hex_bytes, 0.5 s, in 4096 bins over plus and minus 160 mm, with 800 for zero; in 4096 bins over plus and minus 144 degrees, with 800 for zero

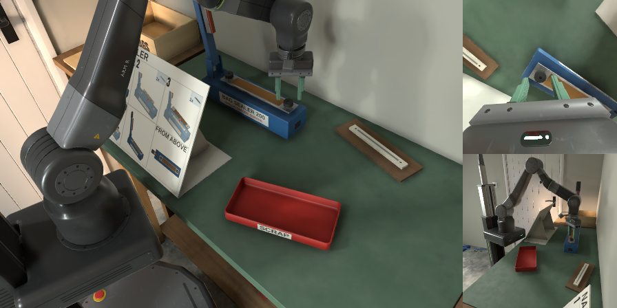R 113 615 831, 0 100 0, -100 0 10, 46. Base. Camera 736, -5 71 70, 100 7 0

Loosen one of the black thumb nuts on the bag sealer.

80F8178F77FF801800D7F800800800
